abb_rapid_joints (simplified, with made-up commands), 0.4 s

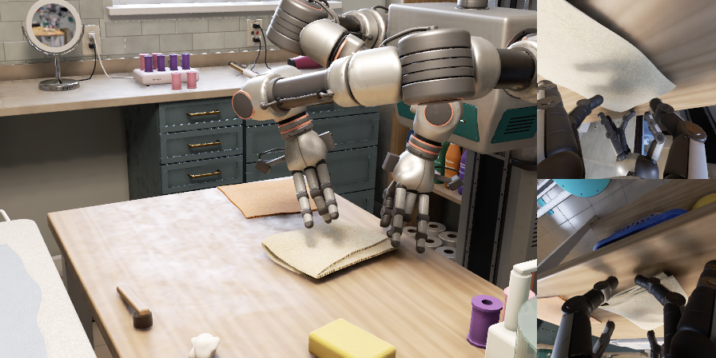R joints 101 -20 -107 113 86 -84 62, 341 151 25, 28 -16 -95, 34 94 -6, 23, tips 0 -21 145, 23 103 129, 0 19 146, -23 99 132. L joints 98 18 -109 89 -74 98 -57, 453 112 63, -27 33 -91, -60 -79 -11, 68, tips 0 44 145, 23 -98 133, 0 -42 146, -23 -98 133. Torso joints 655. Base. Camera 1076 1087 506, -43 -84 -32, -89 45 1
T_ROB_R: MoveAbsJ [101.3,-19.9,-107.3,113.2,85.7,-84.1,62.0], v10, fine, tool0;
T_ROB_R: g_MoveTo 23.0;
T_ROB_R: Set_thumb [0.0,-21.3,144.5];
T_ROB_R: Set_index [23.0,102.8,129.0];
T_ROB_R: Set_middle [0.0,19.4,146.3];
T_ROB_R: Set_ring [-23.0,99.3,132.2];
T_ROB_L: MoveAbsJ [98.0,17.7,-108.9,89.3,-74.3,97.8,-57.5], v10, fine, tool0;
T_ROB_L: g_MoveTo 67.7;
T_ROB_L: Set_thumb [0.0,43.8,145.0];
T_ROB_L: Set_index [23.0,-97.9,133.3];
T_ROB_L: Set_middle [0.0,-41.6,146.5];
T_ROB_L: Set_ring [-23.0,-98.2,133.1];
Set_torso [655.0];
Set_base [0.0,0.0,0.0];

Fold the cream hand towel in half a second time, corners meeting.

T_ROB_R: MoveAbsJ [101.3,-20.0,-107.4,113.0,85.5,-83.9,62.0], v10, fine, tool0;
T_ROB_R: g_MoveTo 23.3;
T_ROB_R: Set_thumb [0.0,-21.8,145.2];
T_ROB_R: Set_index [23.0,103.0,129.1];
T_ROB_R: Set_middle [0.0,18.9,146.2];
T_ROB_R: Set_ring [-23.0,103.0,128.5];
T_ROB_L: MoveAbsJ [98.0,18.1,-108.7,90.4,-74.3,97.4,-57.4], v20, fine, tool0;
T_ROB_L: g_MoveTo 67.1;
T_ROB_L: Set_thumb [0.0,43.4,145.0];
T_ROB_L: Set_index [23.0,-102.1,129.3];
T_ROB_L: Set_ring [-23.0,-102.3,129.2];
Set_base [0.0,-0.1,0.0];
